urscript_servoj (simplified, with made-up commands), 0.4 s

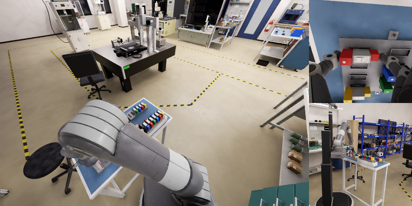R joints -70 37 -3 107 -9 39 18, 271 497 39, 3 3 -100, 78 62 5, 87, tips 0 -56 175, 30 125 157, 0 54 178, -30 124 157. Torso joints 794. Base. Camera 20 146 808, 69 -10 -72, -14 -99 0
servoj([-1.2234, 0.6443, -0.0538, 1.8646, -0.1547, 0.6875, 0.3140])
rq_move(110)
set_thumb([0.000, -0.056, 0.175])
set_index([0.030, 0.125, 0.157])
set_middle([0.000, 0.054, 0.178])
set_ring([-0.030, 0.124, 0.157])
set_torso([0.794])
set_base([0.000, 0.000, 0.0000])

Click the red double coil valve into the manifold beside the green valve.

servoj([-1.2258, 0.6139, -0.0554, 1.8653, -0.1657, 0.7214, 0.3064])
rq_move(145)
set_thumb([0.000, -0.011, 0.165])
set_index([0.030, 0.117, 0.163])
set_middle([0.000, -0.011, 0.155])
set_ring([-0.030, 0.117, 0.164])
set_base([0.000, 0.000, -0.0001])
